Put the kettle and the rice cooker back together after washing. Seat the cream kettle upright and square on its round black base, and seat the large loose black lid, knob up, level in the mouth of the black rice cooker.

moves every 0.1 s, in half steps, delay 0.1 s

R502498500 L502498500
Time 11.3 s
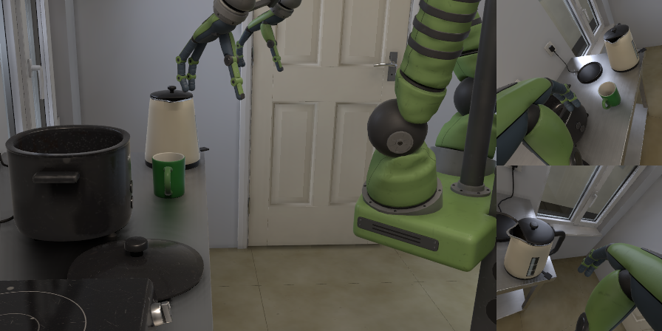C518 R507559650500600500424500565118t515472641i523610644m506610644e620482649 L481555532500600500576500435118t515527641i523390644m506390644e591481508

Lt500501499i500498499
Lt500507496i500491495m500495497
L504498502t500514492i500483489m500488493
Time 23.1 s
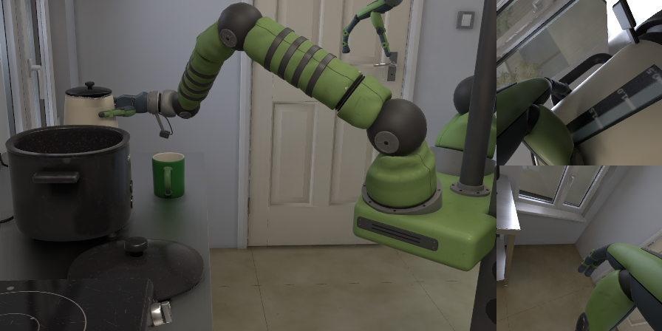C518 R586551681500600500424500565118t515472641i523610644m506610644e702492652 L396588624422496437563500422118t517525642i525388643m508389644e494528574

Lt497483504i497537502
hold
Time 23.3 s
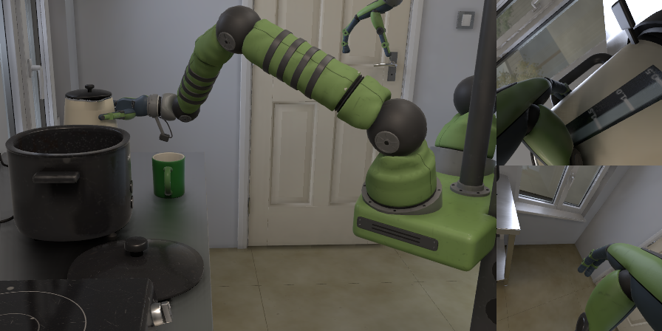C518 R586551681500600500424500565118t515472641i523610644m506610644e702492652 L396589624423496437563500422118t516525642i524388643m508389644e493530574

hold
L506504499498500500500t499489503i498528503m499516501
L506504501t500496501i499509502m500505500
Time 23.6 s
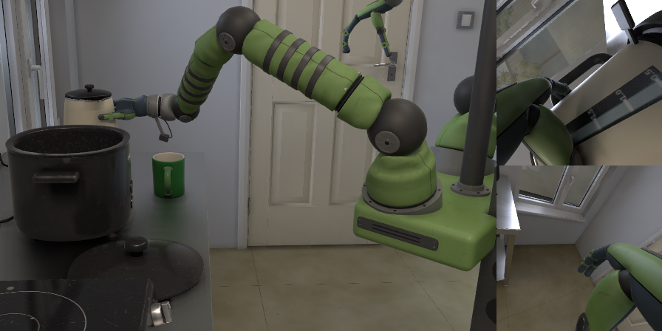C518 R586551681500600500424500565118t515472641i523610644m506610644e702491652 L396589624423496437563500422118t515525642i524388643m507389644e493530574

Lt500501500i501500500m500499500
L511502505i501499499m500499499
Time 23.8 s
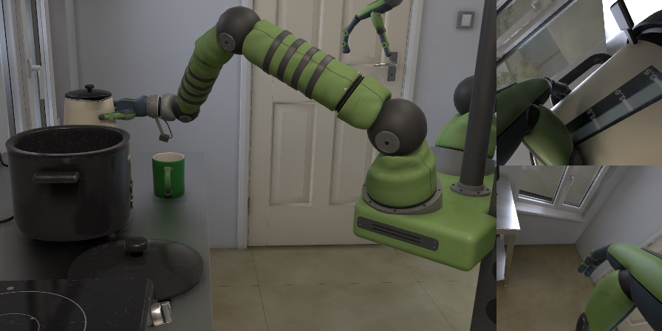C518 R586551681500600500424500565118t515472641i523610644m506610644e702491652 L396589624423495437563500423118t515525642i523387643m507388644e493530575

L522502516t501502500i501499499m500498499
L540502532t501500500i500499499m500498498
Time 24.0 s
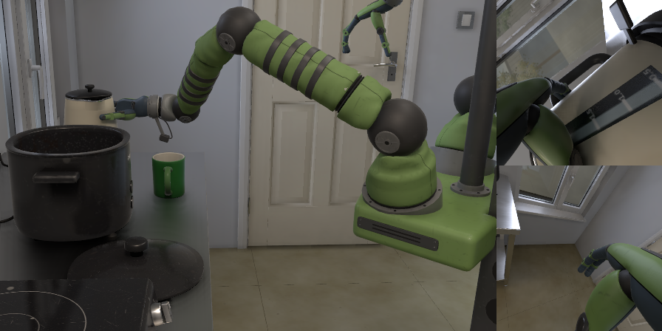C518 R586551681500600500424500565118t515472641i523610644m506610644e702491652 L396589624423495437564500423118t514528641i524385642m507387644e493530575

L564498549t501504498i500496497m500495496
L582488561t500511494i499490492m500490493
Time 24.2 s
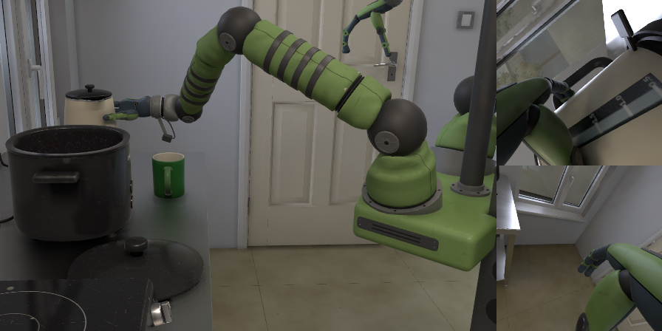C518 R586551681500600500424500565118t515472641i523610644m506610644e702491652 L399590627423495437563500422118t515528641i524385642m507386643e494530576

L584460565t500516490i499486489m499487490e528478529
L573432558t500514490i499488490m499488490
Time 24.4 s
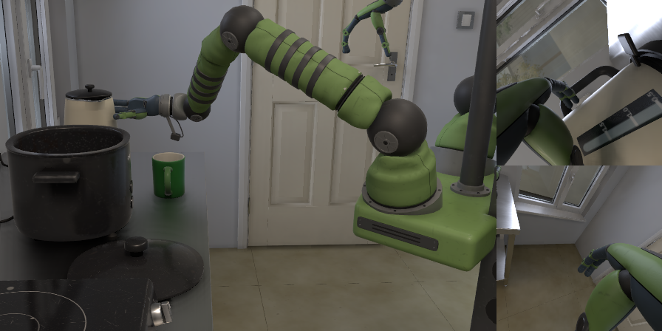C518 R586551681500600500424500565118t515472641i523610644m506610644e702491652 L405589631422495437563500422118t515532639i524381639m507382640e496529579

L551416538t500508494i500494496m499494495
L533420522502500500500i500500501
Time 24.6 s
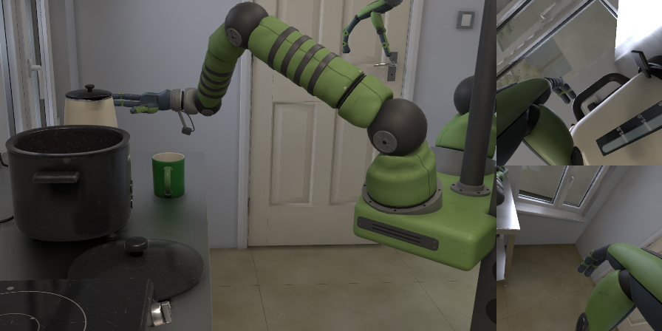C518 R586551681500600500424500565118t515472641i523610644m506610644e702491652 L412585637422495437563499422118t515543632i523372631m506373633e498527581

L515448508m500501501
L506472503
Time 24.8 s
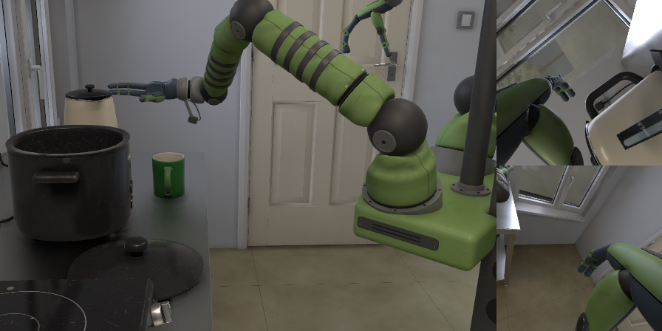C518 R586551681500600500424500565118t515472641i523610644m506610644e702491652 L415578640422495437563500422118t515546629i523370631m506371631e500523581

hold
hold
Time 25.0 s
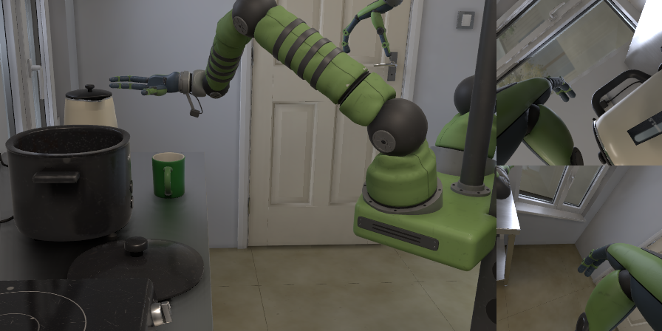C518 R586551681500600500424500565118t515472641i523610644m506610644e702491652 L416575640422496437563500422118t515546629i523372632m506372632e501521581

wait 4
L500498496
hold
hold
L511482471502506496500t500495504i500506504m500505504
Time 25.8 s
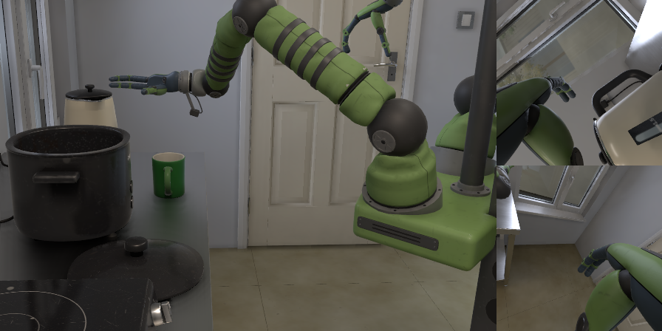C518 R586551681500600500424500565118t515472641i523610644m506610644e702491652 L415575640422496437563500422118t515546629i523372632m506372632e501521581

L524462443505514489500t500489508i500512508m500511508
L536438409508524483500t500488507i500512508m500512508
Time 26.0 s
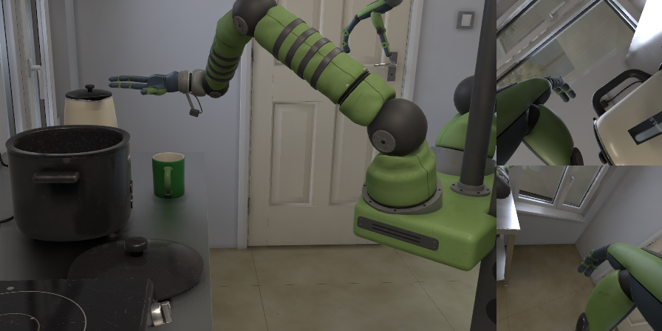C518 R586551681500600500424500565118t515472641i523610644m506610644e702491652 L416575640422496438563500422118t515545630i523373633m506373632e501521580

L546428390510530479500t500490506i500512508m500512508e550382343
L546424378509532475500t500494503i500512505m500512505e573380327
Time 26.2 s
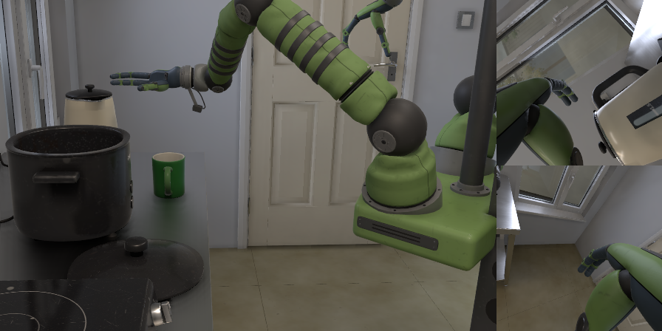C518 R586551681500600500424500565118t515472641i523610644m506610644e702491652 L418570633418501442558499418118t515537636i523381639m506381639e504512571

L548426376509534473500i500512503m500512503e596388322
L546426374509534471500t500497501i500512501m500512501
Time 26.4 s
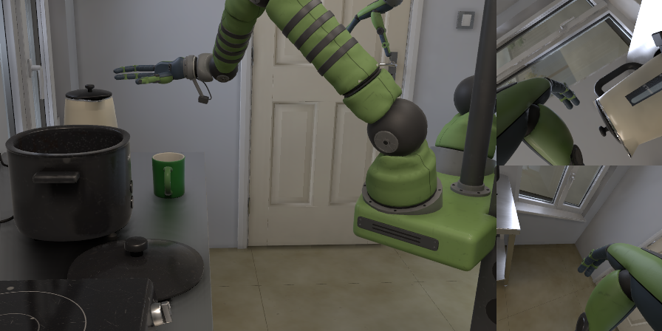C518 R586551681500600500424500565118t515472641i523610644m506610644e702491652 L421565624413508451549497413118t515532639i523388643m506388643e509502556

L548430372507534469500t500497502i500512500m500512500
L545434368506532467500t500494503i500511500m500512500
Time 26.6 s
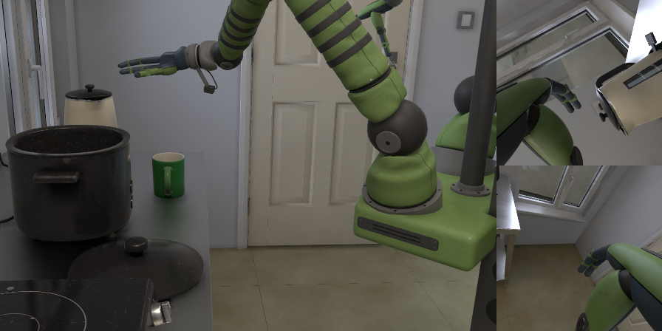C518 R586551681500600500424500565118t515472641i523610644m506610644e702491652 L425559614410516460540496408118t515530639i523396644m506396644e518493541

L543438366504530465500t500490503i500511500m500512500
L541444364504528463500t500489502i500512500m500512500
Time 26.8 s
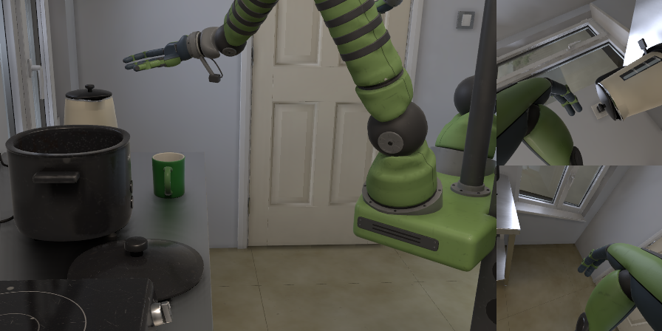C518 R586551681500600500424500565118t515472641i523610644m506610644e701491652 L429554604408524469530494405110t515528641i523404644m506403644e531486529

L539450363502528462500t500490502i500505500m500505500
L537454363501524460500t499492502i500505500m500505500
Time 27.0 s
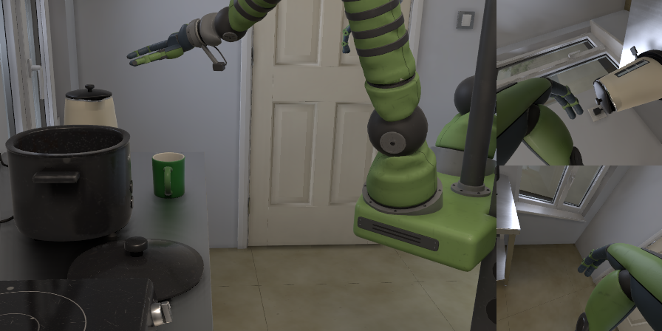C518 R586551681500600500424500565118t515472641i523610644m506610644e701491652 L432550593409534477521493403094t516520643i523410644m506411644e545482519

L532460361501520460500t500489501
L530466362501516460500t500489500
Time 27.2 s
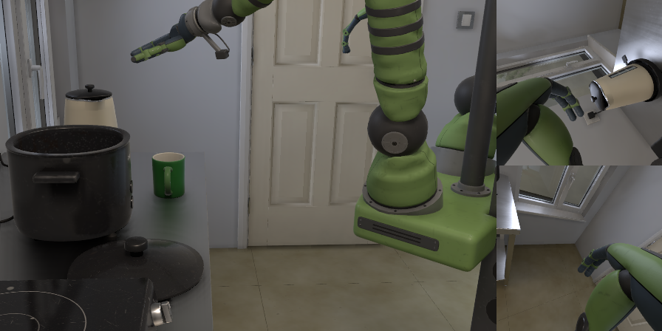C518 R586551681500600500424500565118t515472641i523610644m506610644e701491652 L435546582411544484513491401088t515516644i523413644m506413644e557480514

L530472358501512458500t500496501i500502500
L528482360501508458500t500488503i500509499m500505499
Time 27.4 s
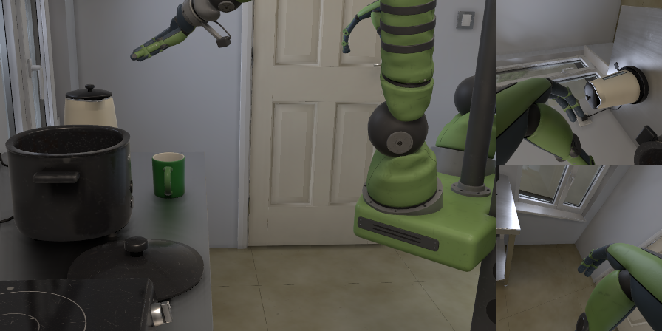C518 R586551681500600500424500565118t515472641i523610644m506610644e701491652 L438544571416554489507490401079t515510644i523415644m506415644e566479514

L522488359501502458500t500501498i501500500m501500500
L518498357501496458500t500497498i500498500m500499500
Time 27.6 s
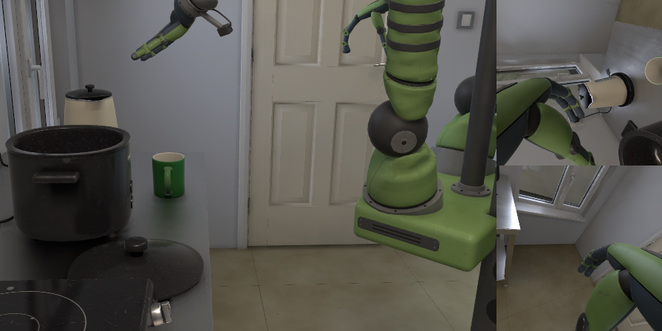C518 R586551681500600500424500565118t515472641i523610644m506610644e701491652 L441542560423563492502490401075t515506646i523418644m506416643e570478515

L514504357503492459500t500495501i499504500m500502500
L512512360503486459500t500503499i500498500m500499500
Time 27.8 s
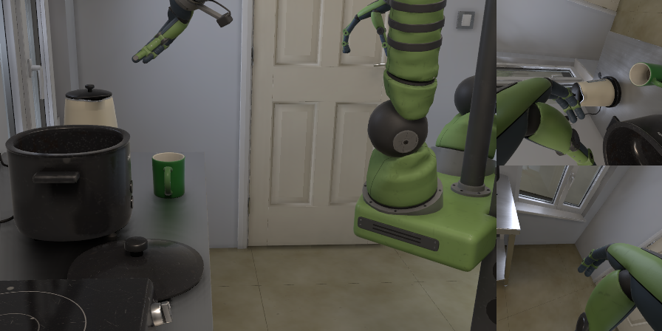C518 R586551681500600500424500565118t515472641i523610644m506610644e701491652 L443542548431572492501491400074t515506644i523417644m506416643e571478515

L510518362505484459500t500500499
L507526364505480459500t500493501i500502500m500501500
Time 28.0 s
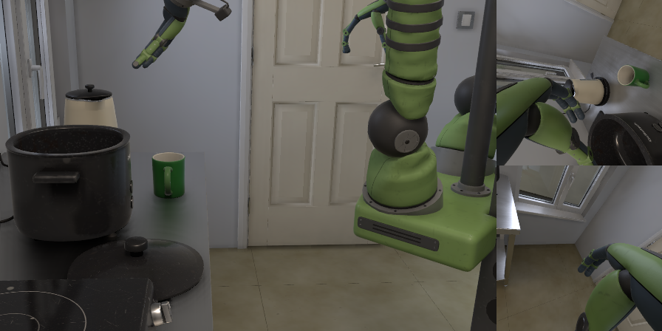C518 R586551681500600500424500565118t515472641i523610644m506610644e701491652 L445543536440579491503491400067t515502646i523421644m506418643e569478515

L505534365508476461500t500476504i499514498m500507499
L503542367508474463500t500499500i500499500m500499500
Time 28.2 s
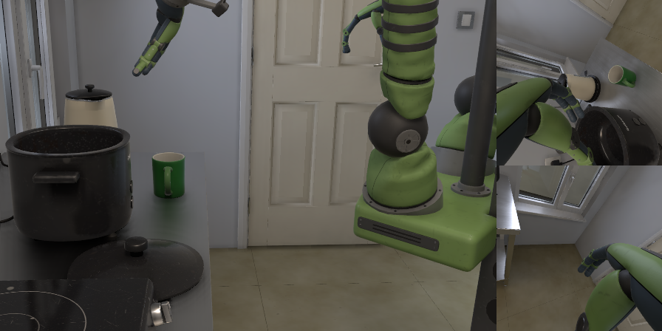C518 R586551681500600500424500565118t515472641i523610644m506610644e701491652 L446545525450586490507493401072t515503644i523417644m506416643e565478515

L503550369510472463500t500507498
L502562377512470464500
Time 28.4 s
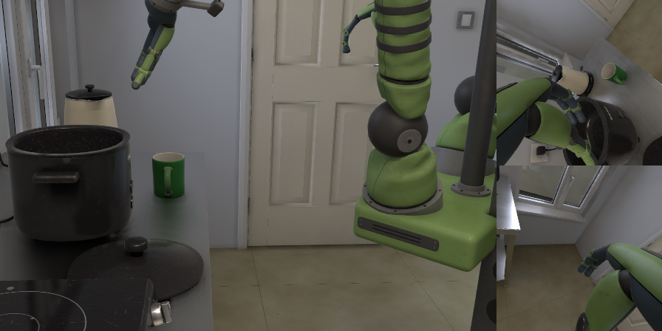C518 R586551681500600500424500565118t515472641i523610644m506610644e701491652 L447549513461591489514494401051t515490648i522426643m506421643e559479514

L501578385512470466500i500496500
L499594401514470468500
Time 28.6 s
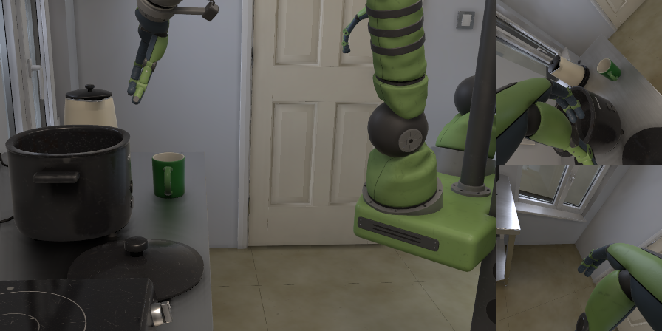C518 R586551681500600500424500565118t515472641i523610644m506610644e701491652 L448554503472595489521495402070t515501645i523417644m506416643e553481512

L498608416515470470500
L498622434515470472500
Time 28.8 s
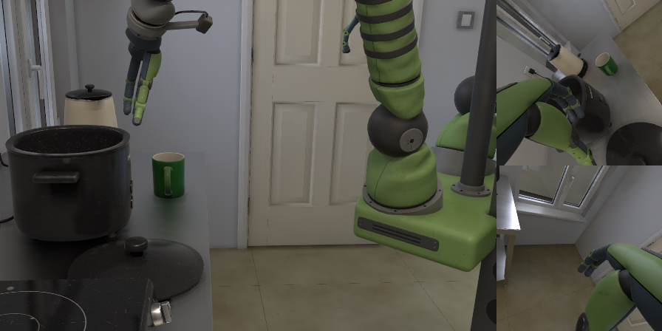C518 R586551681500600500424500565118t515472641i523610644m506610644e701491652 L448562494482598491529497404071t515502645i523416644m506416643e546484510

L498630452515472476500
L501636470510480483500
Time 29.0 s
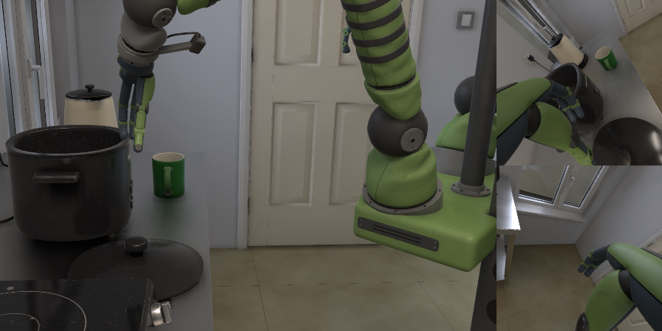C518 R586551681500600500424500565118t515472641i523610644m506610644e701491652 L449572488491599495537499407072t515502645i523416644m506416643e539487507

L500632486507488489500
L503616494
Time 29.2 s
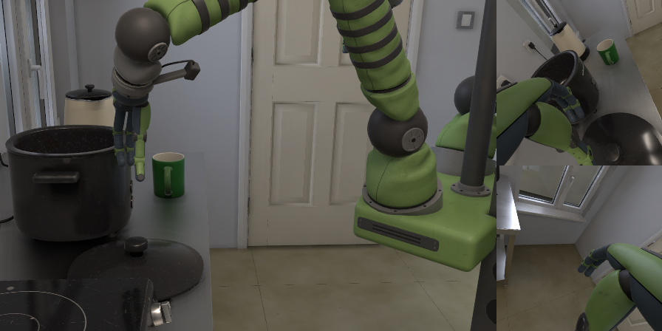C518 R586551680500600500424500565118t515472641i523610644m506610644e701491652 L449583485498600499544500410072t515502645i523416644m506416643e532491505

L502590498
L502556500
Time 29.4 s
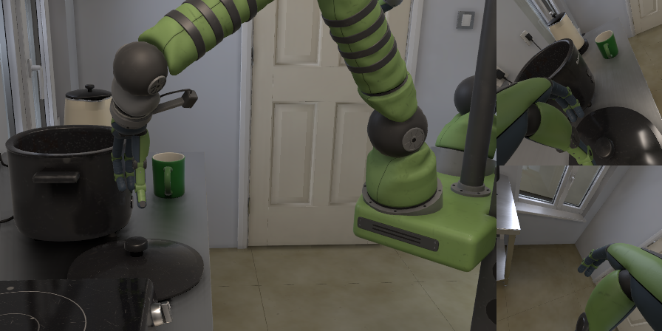C518 R586551680500600500424500565118t515472641i523610644m506610644e701491652 L449594484500600500546500411072t515502645i523416644m506416643e528494503

hold
hold
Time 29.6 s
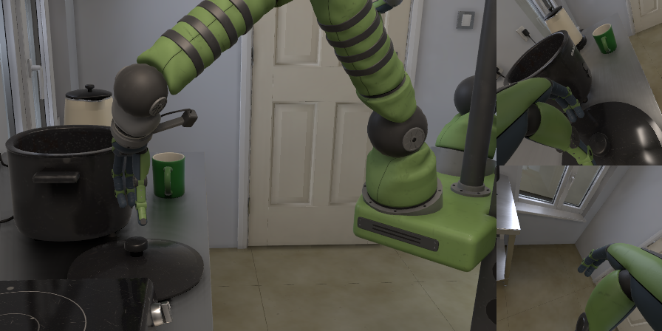C518 R586551680500600500424500565118t515472641i523610644m506610644e701491652 L449601484500600500546500411072t515502645i523416644m506416643e525497502

hold
hold
